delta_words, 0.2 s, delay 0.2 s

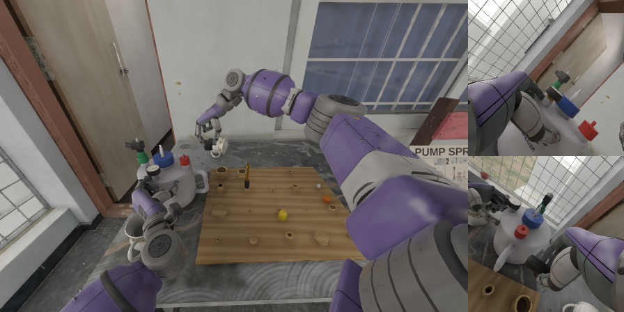R -90 254 528, 1 100 0, -100 1 2, 18, tips 15 30 124, 23 64 125, 5 62 125, -10 42 56. L -215 310 375, 8 12 99, 97 21 -10, 42, tips 15 -8 124, 15 -85 125, 6 -44 74, -10 -40 66. Base. Head -48 31. Camera 442, 0 51 86, 100 0 0

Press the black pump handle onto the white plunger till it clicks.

R left 80 up 49 near 36 cw 1 close 14t503528489i498486495m500485493r500500500 L left 1 down 3 tipright 1 close 1t500500500i498502500m500500500r500500500 B500500500 E500500
